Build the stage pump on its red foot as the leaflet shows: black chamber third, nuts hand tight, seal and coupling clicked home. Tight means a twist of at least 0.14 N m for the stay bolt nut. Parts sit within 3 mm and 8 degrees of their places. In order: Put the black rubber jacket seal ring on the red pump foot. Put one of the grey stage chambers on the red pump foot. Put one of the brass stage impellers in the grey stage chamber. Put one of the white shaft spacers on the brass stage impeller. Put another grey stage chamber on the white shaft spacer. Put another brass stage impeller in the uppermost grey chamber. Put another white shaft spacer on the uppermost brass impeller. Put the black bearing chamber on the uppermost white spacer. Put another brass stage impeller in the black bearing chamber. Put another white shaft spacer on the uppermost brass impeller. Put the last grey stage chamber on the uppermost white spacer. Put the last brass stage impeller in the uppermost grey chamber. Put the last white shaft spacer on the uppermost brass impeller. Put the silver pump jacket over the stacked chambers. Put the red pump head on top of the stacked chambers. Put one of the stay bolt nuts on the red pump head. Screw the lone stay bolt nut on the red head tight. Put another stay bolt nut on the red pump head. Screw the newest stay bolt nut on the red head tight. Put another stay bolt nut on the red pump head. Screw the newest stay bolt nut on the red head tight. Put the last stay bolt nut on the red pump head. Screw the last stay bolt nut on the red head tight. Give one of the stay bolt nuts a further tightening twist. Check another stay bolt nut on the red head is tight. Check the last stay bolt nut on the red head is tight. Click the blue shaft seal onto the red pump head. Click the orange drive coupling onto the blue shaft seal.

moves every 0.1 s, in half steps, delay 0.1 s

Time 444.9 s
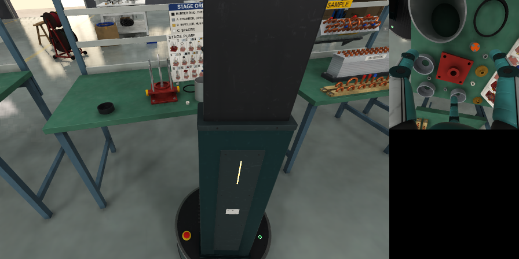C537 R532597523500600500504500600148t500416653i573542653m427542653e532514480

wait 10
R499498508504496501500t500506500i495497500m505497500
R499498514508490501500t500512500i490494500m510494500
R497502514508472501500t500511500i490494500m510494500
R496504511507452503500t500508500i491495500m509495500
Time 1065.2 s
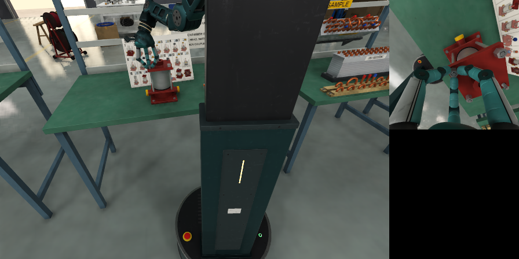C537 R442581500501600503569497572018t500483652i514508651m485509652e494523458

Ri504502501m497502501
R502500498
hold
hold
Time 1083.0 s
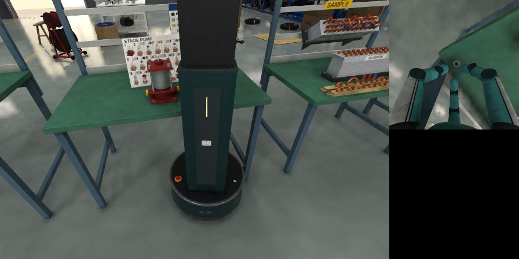C537 R567619650496598519424510435028t500478652i519511652m480511653e537551566

hold
hold
hold
R498506500e500508498
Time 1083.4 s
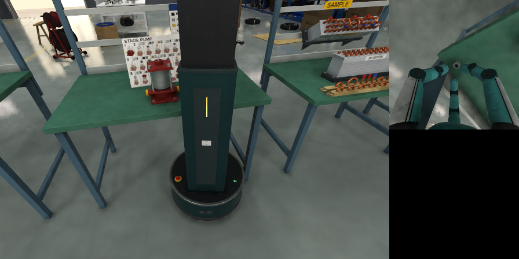C537 R568620650496598519424510436028t500478652i519511652m480511653e538550567

R500518500e500520498
R500532500500500502500e500534498
R500538500e500540500
R500534500e500534500
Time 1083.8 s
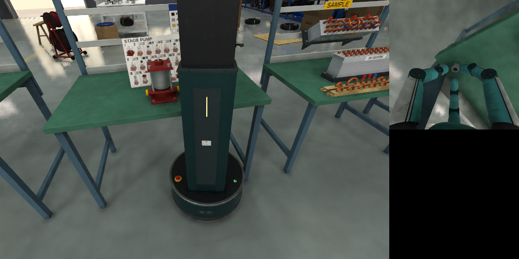C537 R568625650495598519424509435028t500478652i519511652m480511653e538554566

R500518500e500518500
hold
Ri502501501
hold
hold
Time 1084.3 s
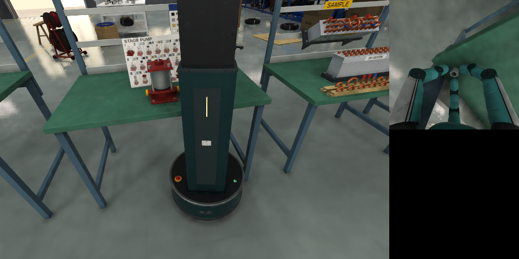C537 R568628650495598519424509435028t500478652i519511652m480511653e538558566

Rt500504501i498499501m504498500
Ri497498501
Rt500505500m504497500
Rt500506500i496498500m505497500
Rt500506500i496497500
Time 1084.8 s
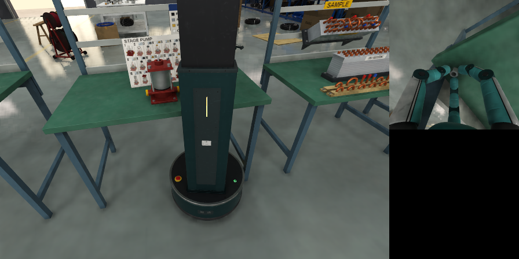C537 R568628650495598519424509435019t500483653i515509652m484509653e538558566

Rt500503500i496498500m502499500
Rt500503498i496498498m505497497
Rt500507496i491495495m510494494
Rt500508495i490495494m511494493
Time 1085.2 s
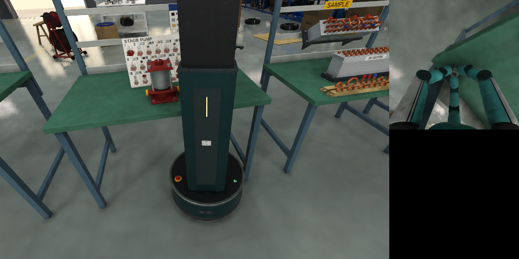C537 R568629650495598519424509436014t500485653i513508653m486508653e538558566

Rt500507496i491495495m510494495
hold
Rm509495496
hold
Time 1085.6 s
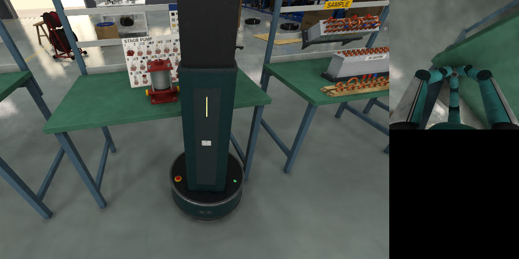C537 R568629650495598519424509435013t500486652i513507652m486508652e538558566

hold
R500496500
R500484500e500486500
R500470500e500468500
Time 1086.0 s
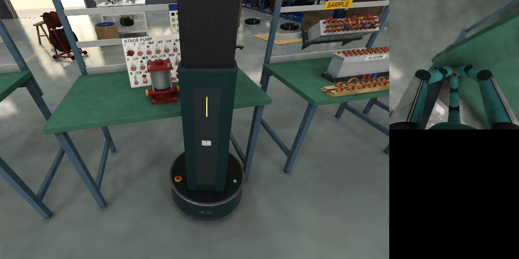C537 R568628650495598519424509435013t500486652i513507652m486508652e538558566

R500460500e500456500
R500466500e500462500
R500478500e500478500
R500492500e500492500
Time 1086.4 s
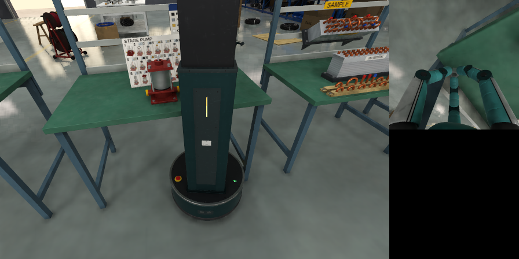C537 R568621650495598520424509436013t500486652i513507652m486508652e538551566

hold
hold
hold
R500498498
R497498485500502502500
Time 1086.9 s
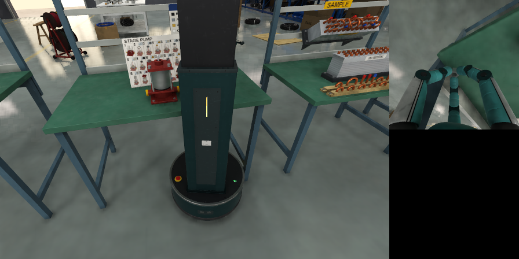C537 R568621650495598519424509435013t500486652i513507652m486508652e538550566

R490496468499504506500
R468492453500500510500
R441488444500496510500i490495495m510494495
R406486448499494508500t500508497i489494494m512493494
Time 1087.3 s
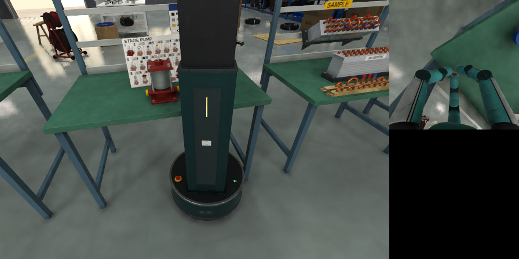C537 R565620645492598519423506436013t500486652i513507652m486508652e536559559

R380482457497490507500t500509496i488493493m513492493
R367482462497488506500i487493492
R362482466495486505500
R368480467495486505500i487493493
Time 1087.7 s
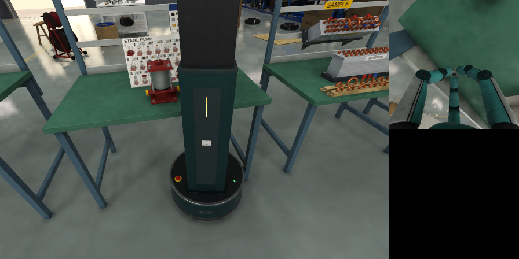C537 R542616635486597518427502432012t500486652i513507652m487508652e525570548

R379480471497486506500i488493493
R408488478497490506500
R439492486497492504500
R471496494
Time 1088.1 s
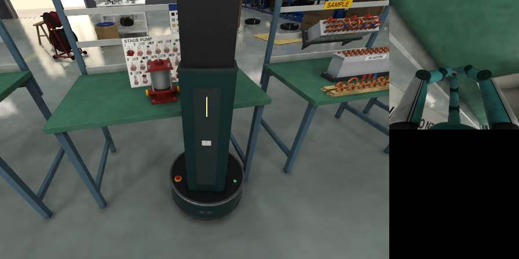C537 R517612629482597515433499425012t500486652i512507652m487508652e516574544

hold
hold
hold
R500498500
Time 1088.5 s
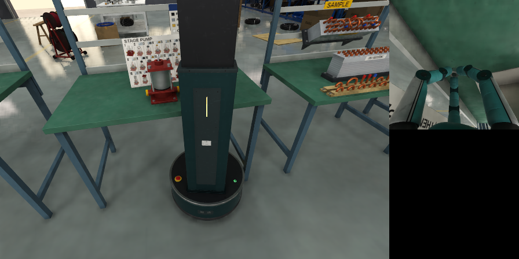C537 R513612628481597514435498424012t500486652i512507652m487508652e515574544

R500492500e500492500
R500482500e500480500
R500468500e500466500
R500456500e500458500
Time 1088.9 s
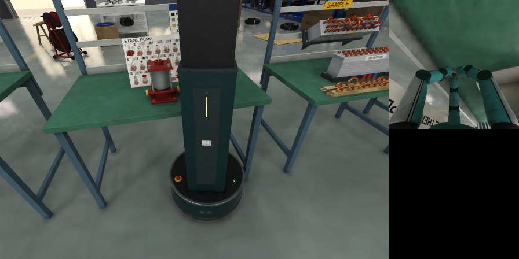C537 R513610628481597514435498424012t500486652i512507652m487508652e515572544

R500446500e500454502
R500446500e500454502
R500450500e500456502
R500458500e500458500
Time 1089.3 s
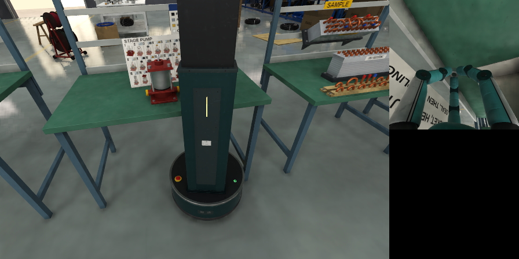C537 R513599628481597514435498424012t500486652i512507652m487508652e515563544

R500458500e500458500
R500458500e500458500
R500458500e500458500
R500460500e500458500
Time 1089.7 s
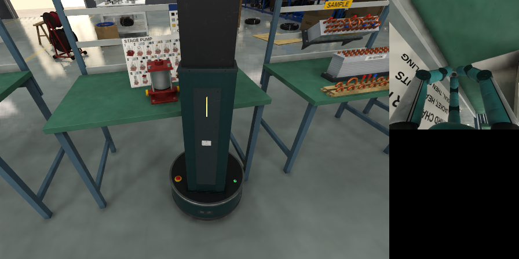C537 R513590628481597514435498424012t500486652i512507652m487508652e515554544

R500458500e500458500
R500460500e500458500
R500460500e500458500
R500462500e500458498
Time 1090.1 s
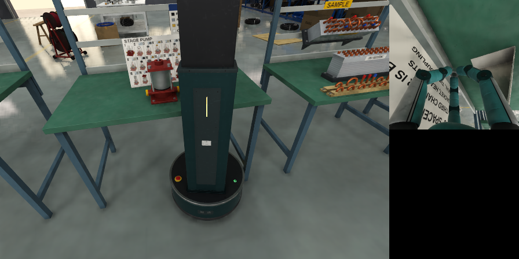C537 R513581628481597514435498424012t500486652i512507652m487508652e515545544

R500470498e501460496
R500484498e501474496
R500494500
hold
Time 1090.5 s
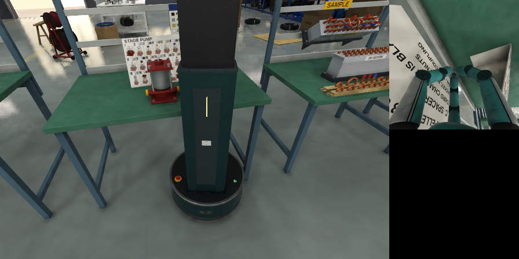C537 R513575628481597514435498424012t500486652i512507652m487508652e515537544

hold
hold
hold
B498500500
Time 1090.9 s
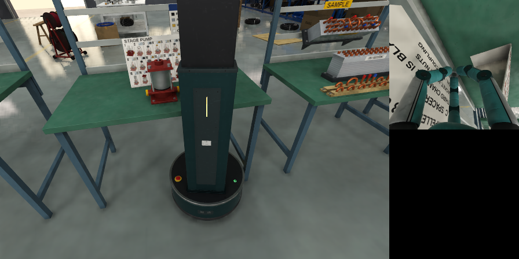C537 R513575628481597514435498424012t500486652i512507652m487508652e515537544

B490500500
B480500499
B469500495
B459501491
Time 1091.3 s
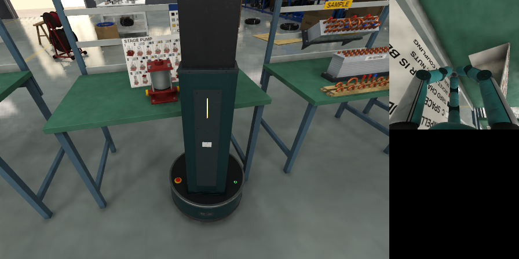C537 R510576625480597513436497423012t500486652i512507652m487508652e514537540

B449501491
B443502492
B437502493
B433502495
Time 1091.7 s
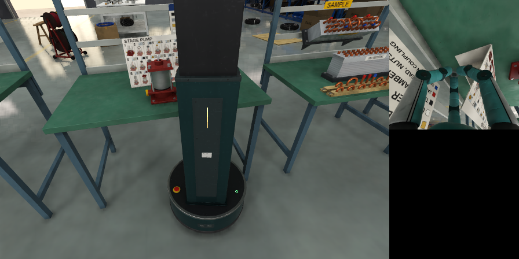C537 R510575604480597513436497424012t500486652i512507652m487508652e513537520

B431502497
B431502498
Rt500510495m513491492 B432502499
Rm513491492 B435502500
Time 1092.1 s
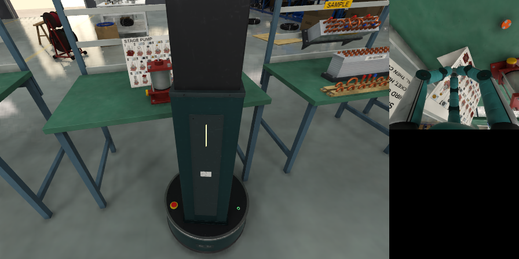C537 R509575575481597514435498424012t500486652i512507652m487508652e511537491

Rm513491493 B440502501
Rm512491493 B447501503
B456501504
B465501503
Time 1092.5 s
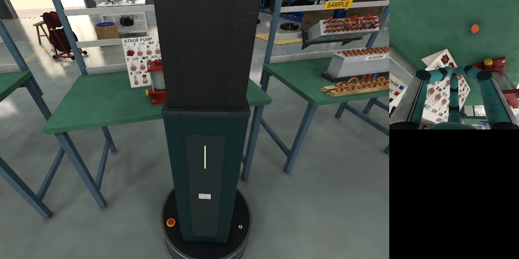C537 R507575549481597514435498424012t500486652i512507652m487508652e509537465

Rm513491493 B475501502
Rm513491493 B486501503
Rm513491493
Rm513491493
